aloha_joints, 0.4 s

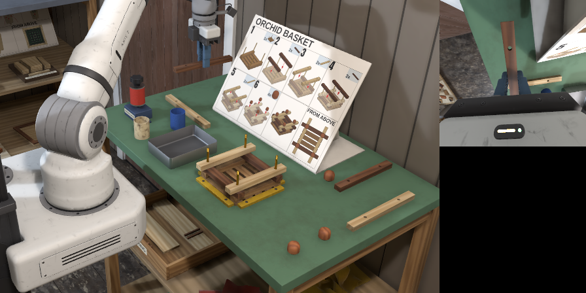R joints -32 47 72 0 61 38, 623 349 120, 1 0 -100, -11 -99 0, 19. Torso joints 493. Base. Camera -320 -975 828, 52 68 -53, 81 -59 3
[-0.557, 0.819, 1.253, -0.007, 1.064, 0.665, 0.17, 0.493, 0.000, 0.000, 0.000]

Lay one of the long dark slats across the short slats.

[-0.595, 0.528, 1.675, -0.004, 0.946, 0.952, 0.00, 0.492, 0.000, 0.000, 0.000]
